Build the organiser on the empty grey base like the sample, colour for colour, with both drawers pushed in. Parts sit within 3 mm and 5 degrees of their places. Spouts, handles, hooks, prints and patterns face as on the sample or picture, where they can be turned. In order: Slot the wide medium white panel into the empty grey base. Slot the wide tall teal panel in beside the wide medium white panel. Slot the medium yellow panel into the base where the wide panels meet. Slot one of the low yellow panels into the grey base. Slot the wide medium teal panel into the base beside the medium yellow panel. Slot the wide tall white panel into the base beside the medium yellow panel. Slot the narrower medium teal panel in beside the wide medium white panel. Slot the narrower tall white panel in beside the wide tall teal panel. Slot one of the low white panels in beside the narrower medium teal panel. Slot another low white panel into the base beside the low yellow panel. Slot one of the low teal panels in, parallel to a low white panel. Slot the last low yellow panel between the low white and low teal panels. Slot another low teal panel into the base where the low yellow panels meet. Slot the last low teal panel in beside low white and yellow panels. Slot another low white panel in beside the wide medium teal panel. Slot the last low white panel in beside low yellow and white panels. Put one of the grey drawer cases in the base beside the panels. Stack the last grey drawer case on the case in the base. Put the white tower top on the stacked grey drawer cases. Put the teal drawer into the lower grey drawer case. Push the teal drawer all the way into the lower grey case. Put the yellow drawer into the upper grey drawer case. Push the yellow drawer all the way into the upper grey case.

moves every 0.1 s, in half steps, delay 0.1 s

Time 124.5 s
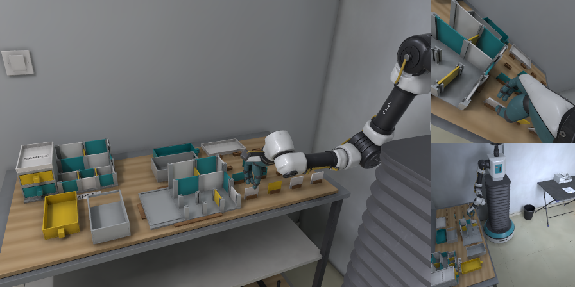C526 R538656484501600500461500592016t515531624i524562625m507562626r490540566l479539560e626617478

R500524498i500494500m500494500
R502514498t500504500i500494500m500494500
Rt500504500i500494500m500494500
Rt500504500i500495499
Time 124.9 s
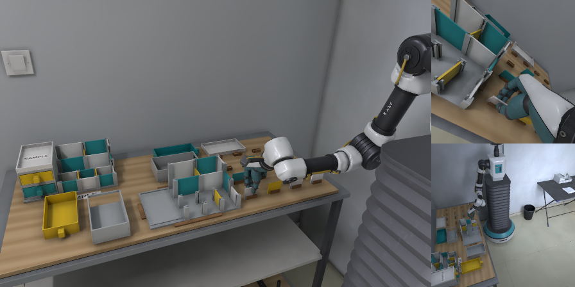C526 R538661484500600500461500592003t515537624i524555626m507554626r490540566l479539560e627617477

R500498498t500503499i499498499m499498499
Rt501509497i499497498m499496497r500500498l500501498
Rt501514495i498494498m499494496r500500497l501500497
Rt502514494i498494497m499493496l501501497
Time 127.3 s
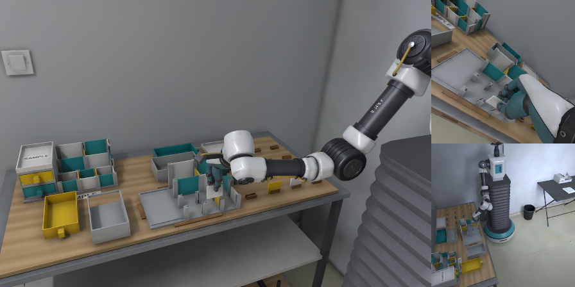C526 R505644459499600503460496592000t515539624i524553626m506553626r490542556l478542551e595610448

R500498498
hold
hold
hold
hold
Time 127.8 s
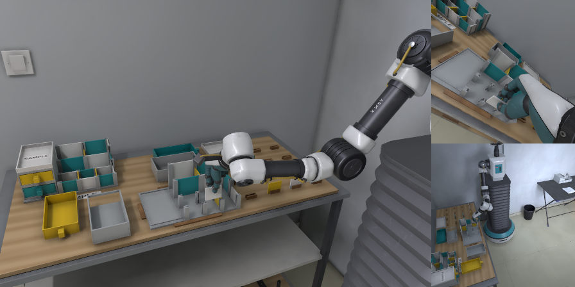C526 R505645459498600503460496592000t515539624i524553626m506553626r490542556l478542551e594609448

R504494500
hold
hold
R502496500
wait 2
R502506502504500502500
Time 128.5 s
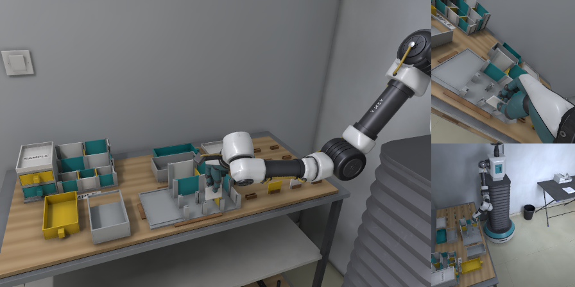C526 R505644459499600503460496592000t515539624i524553626m506553626r490542556l478542551e595609448

R502516504508500505500
R504522502
R502516500
R502508500
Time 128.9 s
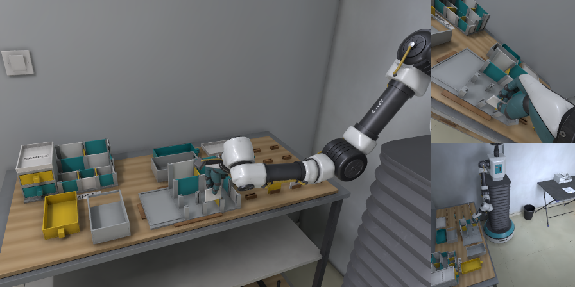C526 R505647460497600507460493591000t515539624i524553626m506553626r490542556l478542551e596610448

hold
hold
hold
R502510498
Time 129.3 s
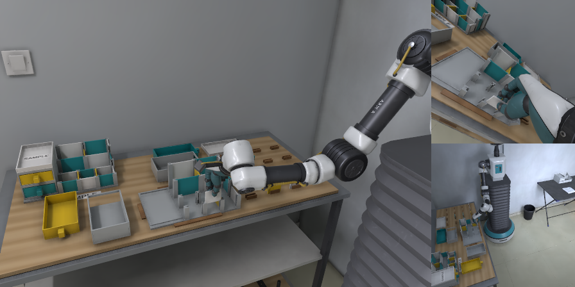C526 R505649460497600507460493591000t515539624i524553626m506553626r490542556l478542551e596610448

R502526498
R504540498
R504540498
R504532498
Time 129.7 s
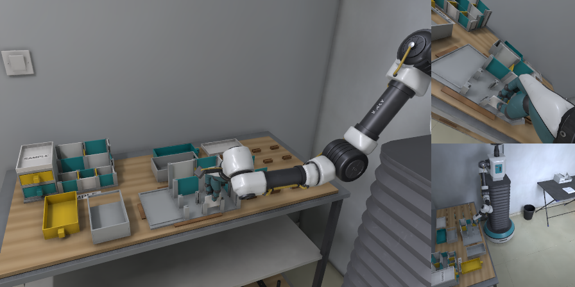C526 R505655460497600507460493591000t515539624i524553626m506553626r490542556l478542551e596610448

R502518498
R502508498
hold
hold
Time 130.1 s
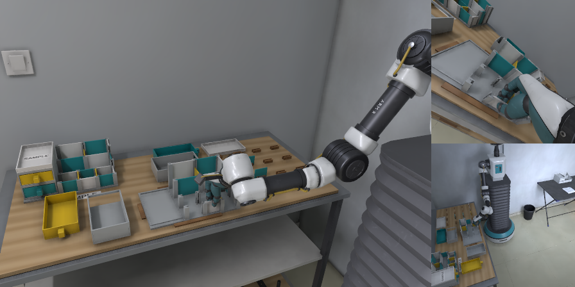C526 R505659460497600507460493591000t515539624i524553626m506553626r490542556l478542551e596610447

hold
Rt500507498i499496499m500496498
Rt500501500i500499500m500499500
Rt500498500i500502500m500502500
R502496498t500496500i500504500m500504500
Rt500493499i500508499m500510499r500499502l500499501
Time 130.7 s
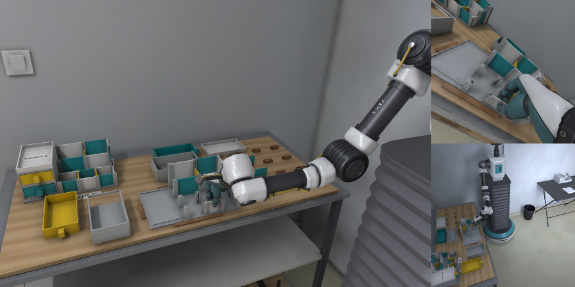C526 R505659460497600507460493591002t515537624i524554626m506554626r490542556l478542551e596610447

Rt500493500i500509500r501497503l501497503
Rt500497500i500506500m500505500r500499506l500499504
Rr500499504l501499503
R502484498r500500503l501500506
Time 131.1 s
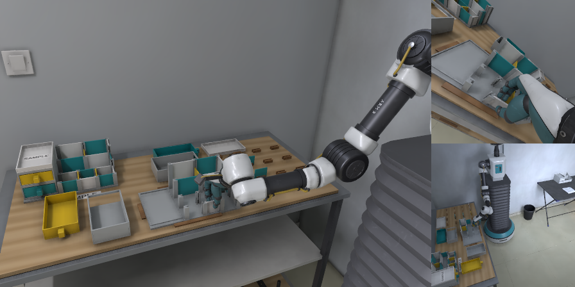C526 R505659460497600507460493591017t515530624i524563626m507563625r490540559l478540553e596610447

R502464500r500500502
R506448500r500500502
R512442505r500500502
R527444512r500500502
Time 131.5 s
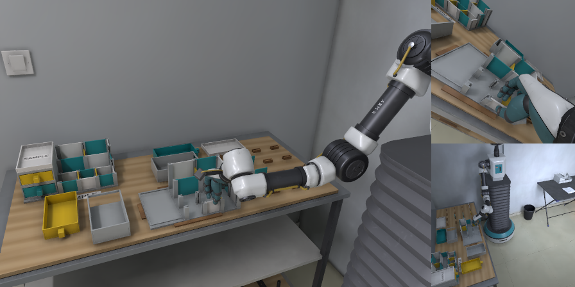C526 R505654460497600507460493591017t515531624i524563626m507563626r490540563l479539559e596610448

R548448528498500500500r500500502
R567458545496500498500
R575466564
R570476579496500498500
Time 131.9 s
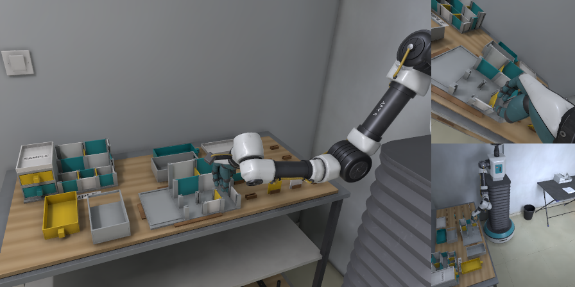C526 R513644465497600505460494591017t515531624i524563626m507563626r490540565l479539559e602614453

R561482593496502498500
R547490600496502498500
R536498603496500498500
R524508602
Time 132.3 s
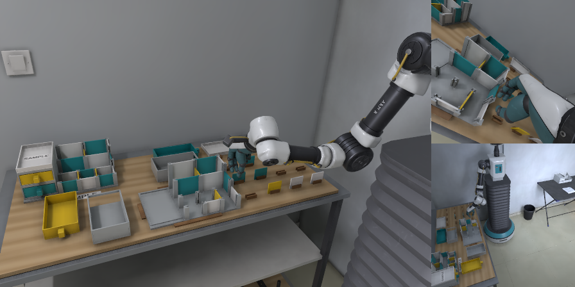C526 R525641482498600502460497592017t515531624i524563626m507563626r490540566l479539559e612615474

R517520598498500498500
R510536583498502498500
R505548563498500498500
R501550540498500498500
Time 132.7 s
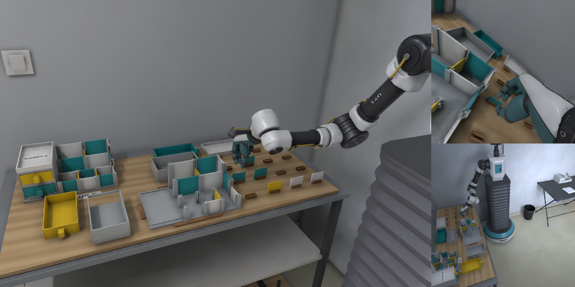C526 R528645501499600500460499592017t515531624i524563626m507563626r490540566l479539559e617607497

R501544520
R500530506
hold
hold
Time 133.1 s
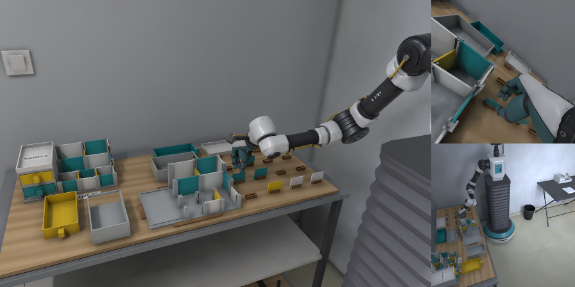C526 R528655507500600499460501592017t515531624i524563626m507563626r490540566l479539559e618606499

hold
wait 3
R498498498
hold
hold
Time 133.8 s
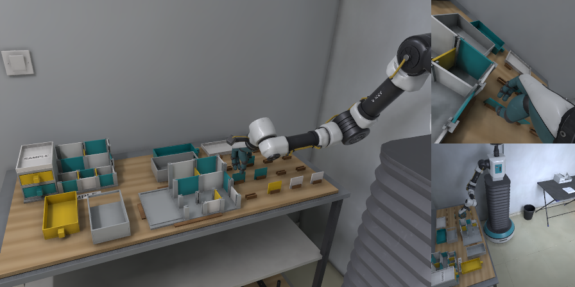C526 R528655507500600500460500592017t515531624i524563626m507563626r490540566l479539559e619606499

hold
R500510496
R500522496t500504501i500494500m500494500
R500528496
R500524498t500505500i500494500m500494500
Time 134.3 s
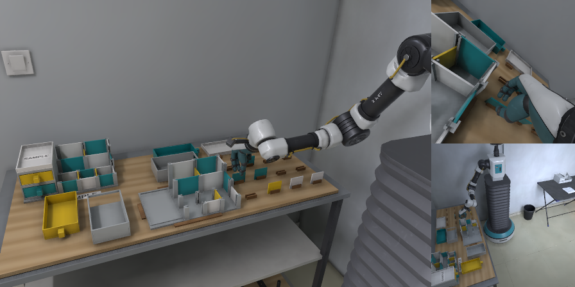C526 R528657506500600499460501592015t515532624i524562626m507561626r490540566l479539559e618607497

Rt500507500i500494500m500494500
R502504500i500494500m500494500
Rt500506499i500494499
Rt501505498i499497499m499497498
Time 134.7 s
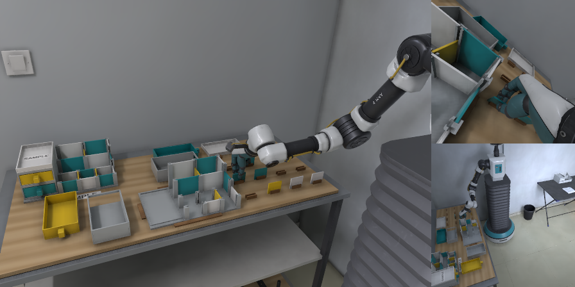C526 R528661506500600500460500592002t515537625i524554626m507554626r490540566l479539559e619608495

Rt501511496i498496498m499496497r500500498l500500498
Rt502516494i498494497m499493496r500500497
Ri498493497l501500497
Rt502515494i498492497m500492496r500500497
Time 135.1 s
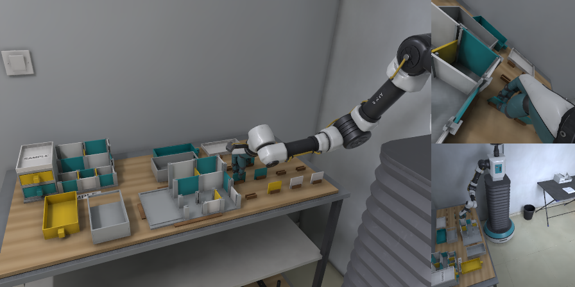C526 R528661507500600500460500592000t515539625i524553626m506553626r490540564l479540558e619608496

Rt502515495r500500497l501501498
R500486498l500500498
R500468498r500500497l500500498
R500446498
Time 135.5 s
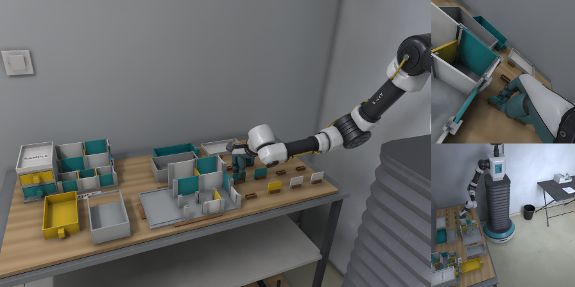C526 R528661507500600500460500592000t515539624i523553626m507553626r490540561l479540555e619608496

R500430496r500501497l500501498
R498414494
R497400490
R491396481502500500500r500501499l500501498
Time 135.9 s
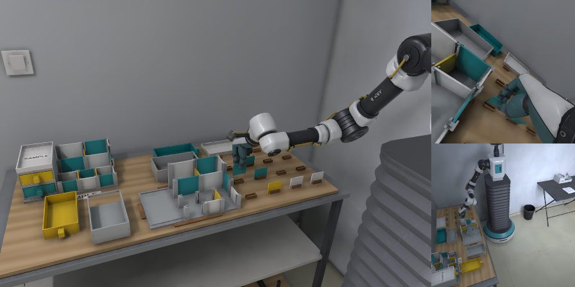C526 R528649506500600500460500592000t515539625i523553626m507553626r490541558l479541553e618604501

R486406471
R481426458
R476450450500500500500r499501499
R467476437502500502500
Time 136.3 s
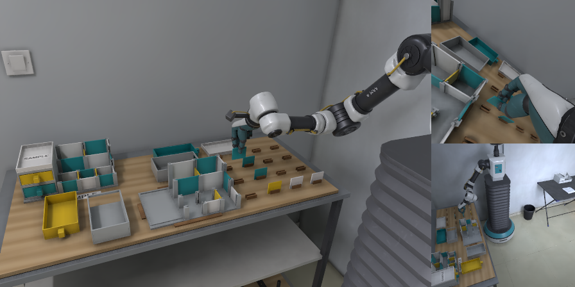C526 R526631502499600500460499592000t515539625i523553626m507553626r490541557l478542551e611602502

R455500424
R448518412502500500500
R443528407502500500500
R439532407
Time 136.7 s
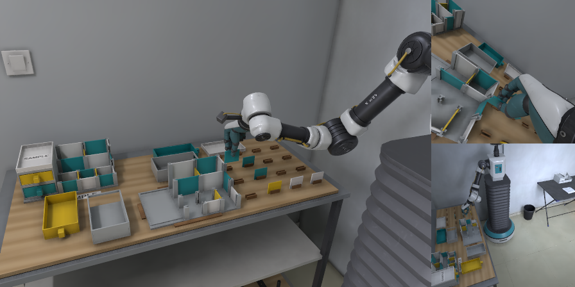C526 R518630488499600501460499592000t515539625i523553626m507553626r490542556l478542551e603610480

R437532409502500502500
R436528411502500502500
R436526413502500502500
R436526415502500502500
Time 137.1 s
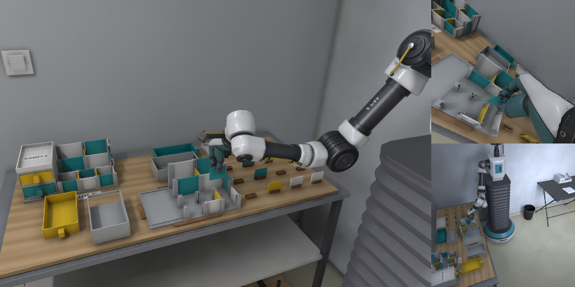C526 R505636471499600502460497592000t515539625i523553626m507553626r490542556l478542551e593609458

R440526421502500502500
R451526436
R467524457
R484516479
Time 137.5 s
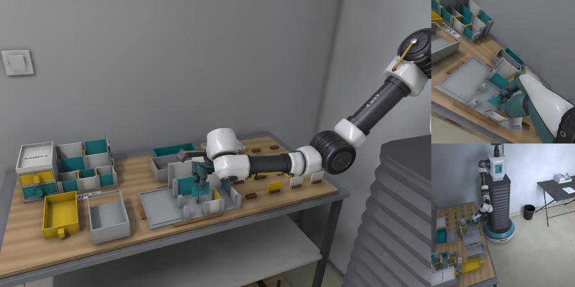C526 R493642456498600504460496592000t515539625i523553626m507553626r490542556l478542551e584601443

R497508492
hold
hold
hold
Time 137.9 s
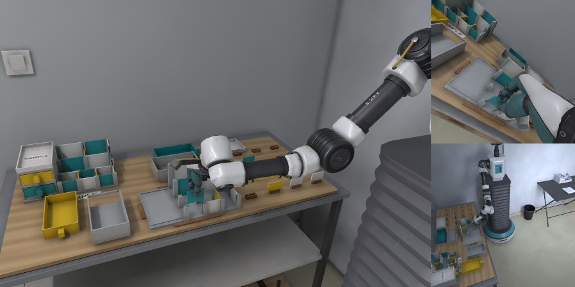C526 R491645453498600504460496592000t515539625i523553626m507553626r490542556l478542551e582599441

R502496498
hold
hold
R504494500t501515495i499493498m498491496r500501500
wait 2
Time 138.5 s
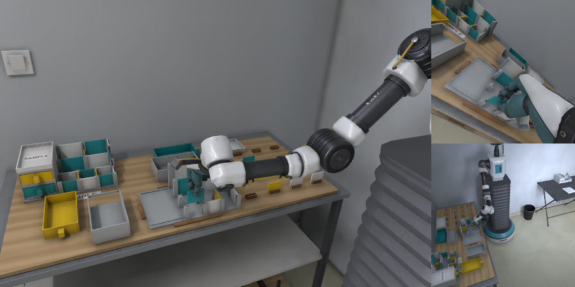C526 R491645453498600503460496592000t515539625i524553626m506553626r490542556l478542551e582599441

hold
R500506502500498500500
R500516504498496502500
R500520504498496502500
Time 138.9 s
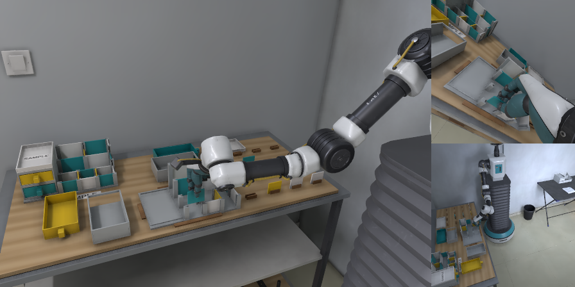C526 R491646453498600503460496591000t515539625i524553626m506553626r490543556l478542551e582600441

R502516502
R500506498
R502500498
hold
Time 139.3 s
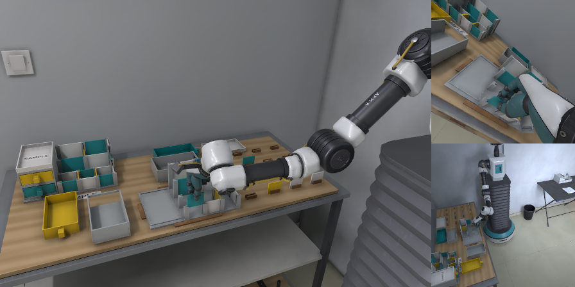C526 R491649454497600502459497591000t515539625i524553626m506553626r490543556l478542551e583600442

hold
R502512498
R502526498
R502538498
R502536498
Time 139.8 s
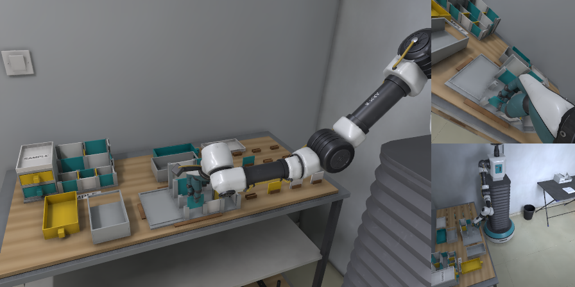C526 R491652454497600502459497591000t515539625i524553626m506553626r490543556l478542551e582600442

R504530498
R504520498
hold
hold
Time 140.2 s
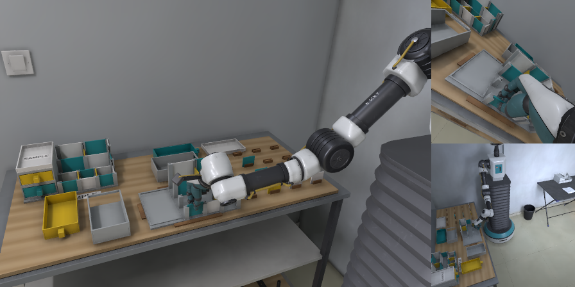C526 R491658454497600502459497591000t515539625i524553626m506553626r490543556l478542551e582599442

R502496498
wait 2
Rt500508497i499496498m500496498
Rt501500500i500499500m500499500
Rt500498500i500502500m500502500
Rt500496500i500504500m500504500
Rt500491500i500507499m500510499r500499502l500499501
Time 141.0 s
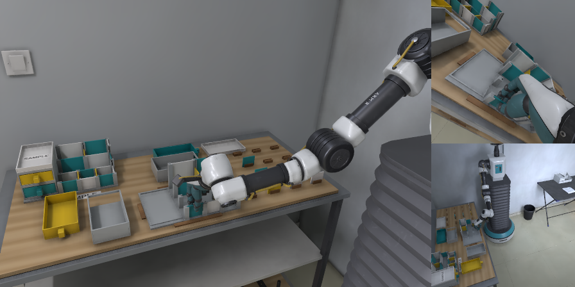C526 R491659454497600502459497591003t515537625i524555626m506555626r490543556l478542551e582599442

Rt500493499i499510499m500508499r500498504l501497503
Rt500496500i499506500r500499503l501498505
Rt500500499i500502500m500501500r500499506l500499503
R502484500t500501500l500500502
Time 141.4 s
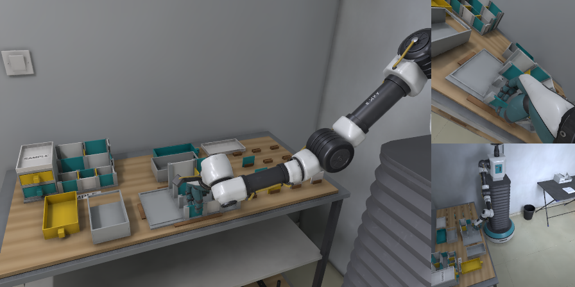C526 R491659454497600502459497591018t515530624i523564626m506563625r490541560l479539555e582599441

R502464500r500499505l500500502
R508450501r500500502
R518454503r500500502l501500502
R537464509
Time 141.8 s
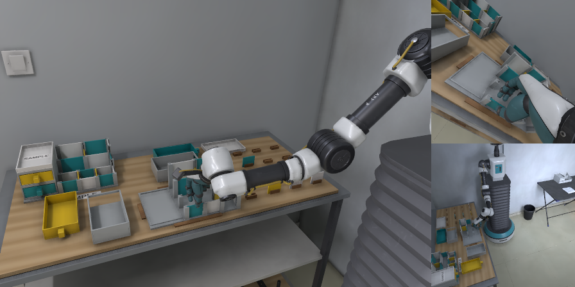C526 R491653454497600502459497591017t515531624i524563626m506563625r490540565l478539557e583600442

R563472517498500498500l501500502
R586480524
R602486534
R609492540l500500501
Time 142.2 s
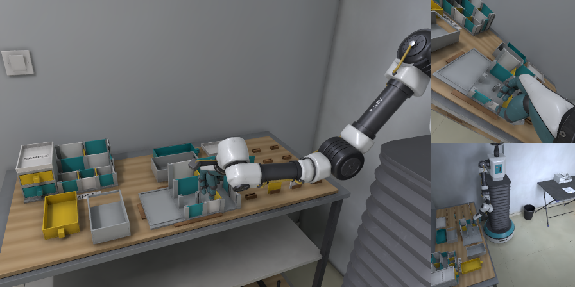C526 R504648458498600501458498591017t515531624i524563626m506563625r490540566l479539559e592608446

R609494546498502498500
R607498550
R604500556
R602502560500500498500
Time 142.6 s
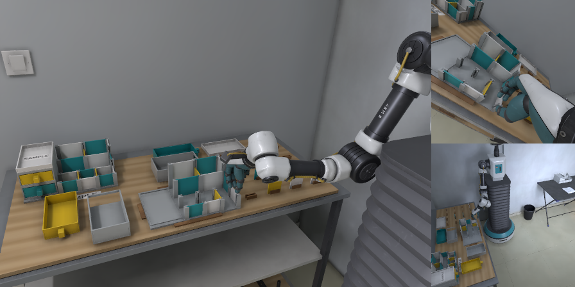C526 R524648467498600500459499591017t515531624i524563626m506563625r490540566l479539560e611617457

R600504562
R595506565500502498500
R593510569498502498500
R587514569
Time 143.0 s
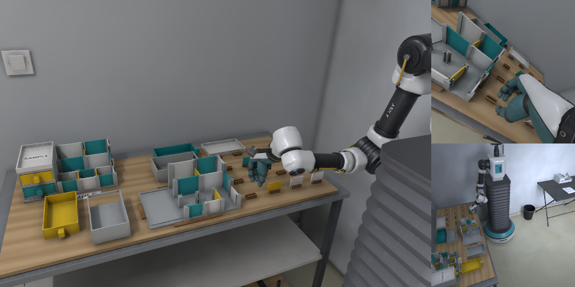C526 R543649479499600500459499591017t515531624i524563626m506563625r490540566l479539560e629618473

R581518566
R566520555500500498500
R545520537
R525514520
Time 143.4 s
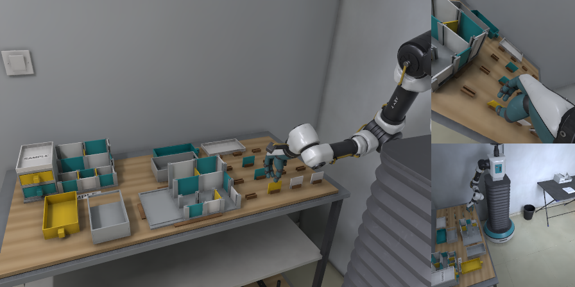C526 R558653492500600499459501591017t515531624i524563626m506563625r490540566l479539560e643610494

hold
hold
hold
hold
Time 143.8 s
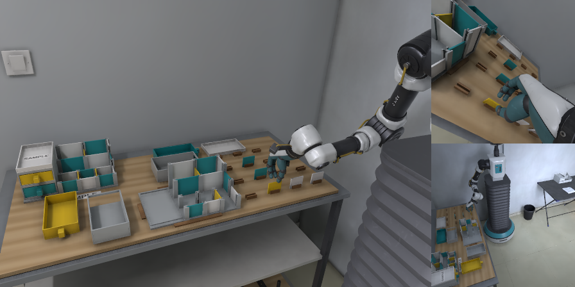C526 R560655494500600499460501591017t515531624i524563626m506563625r490540566l479539560e646607499

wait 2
R498500498
R496500498
hold
R498498496
hold
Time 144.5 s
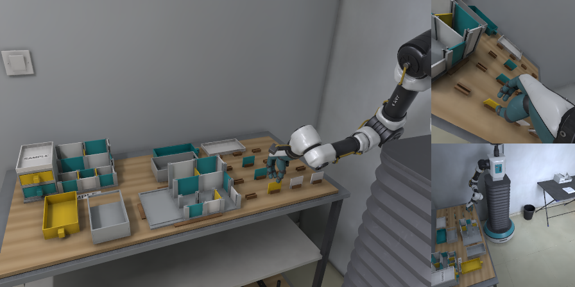C526 R560655494500600499460501591017t515531624i524563626m506563625r490540566l479539560e646608498

hold
R498510496
R498524494t500505500i500494500m500495500
R500530494
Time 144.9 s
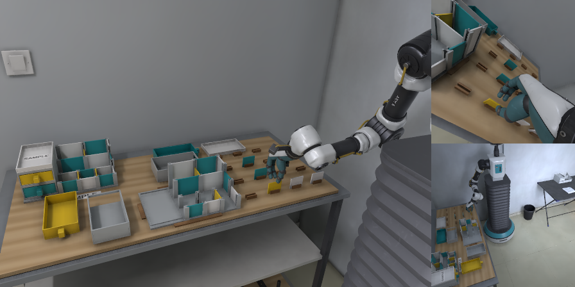C526 R560656494500600499460501591017t515531624i524563626m506563625r490540566l479539560e646608498

R500524494t500505500i500494500m500495500
R500514496t500504500i500494500m500495500
Rt500504500i500494500m501495500
Rt500504500i499495500m500495500
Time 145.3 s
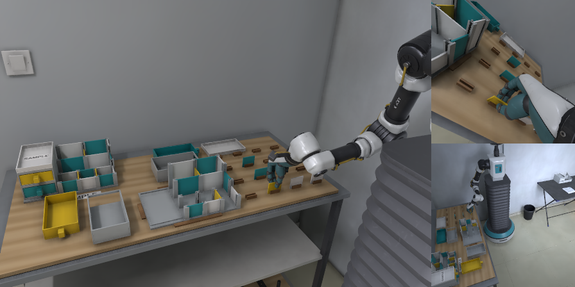C526 R560661493500600499460501591005t515537624i524556626m506557626r490540566l479539560e647610494

Rt500502499i499497499m500499499
Rt501508497i498495498m500497498r500500498l500500499
Rt502513495i498493497m500495497r500500497l501500497
Rt502515495i498492497m500495497
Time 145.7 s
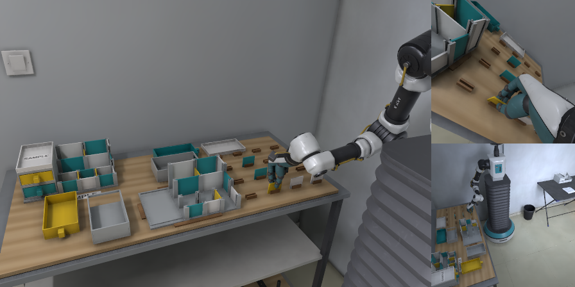C526 R560661493500600499460501591001t515538624i524553626m506554625r490540566l479539559e647610494

R498498498i498491496m499494497r500500497l501501497
Rr500500497l501500497
R498486498l500500498
R500466498r500500497l500500498
